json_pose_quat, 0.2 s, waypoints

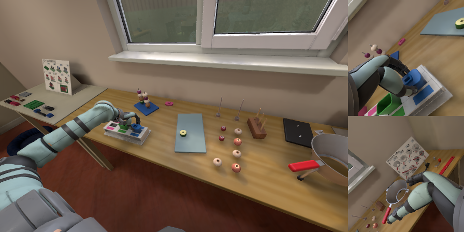R 339 -406 343, 64 72 -29, 64 -70 -31, 81, tips 13 -10 103, 18 89 104, 3 90 105. L 449 488 85, 1 -11 -99, -99 -12 1, 33, tips 12 -15 105, 18 -60 105, 4 -60 105. Base. Head 29 33. Camera 159 43 562, 62 41 -67, 48 -87 -8
{"right": {"position": [0.339, -0.406, 0.343], "rotation": [0.332, -0.777, -0.203, -0.495], "gripper": 0.081, "thumb": [0.013, -0.010, 0.103], "index": [0.018, 0.089, 0.104], "middle": [0.003, 0.090, 0.105]}, "left": {"position": [0.449, 0.488, 0.085], "rotation": [0.039, 0.749, -0.661, 0.040], "gripper": 0.033, "thumb": [0.012, -0.015, 0.105], "index": [0.018, -0.060, 0.105], "middle": [0.004, -0.060, 0.105]}, "base": [0.000, 0.000, 0.000], "head": [0.511, 0.583]}

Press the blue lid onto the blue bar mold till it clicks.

{"right": {"rotation": [0.331, -0.777, -0.203, -0.496]}, "left": {"position": [0.448, 0.488, 0.083], "rotation": [0.040, 0.748, -0.661, 0.039], "gripper": 0.035, "thumb": [0.012, -0.014, 0.105], "index": [0.018, -0.062, 0.105], "middle": [0.004, -0.062, 0.105]}}
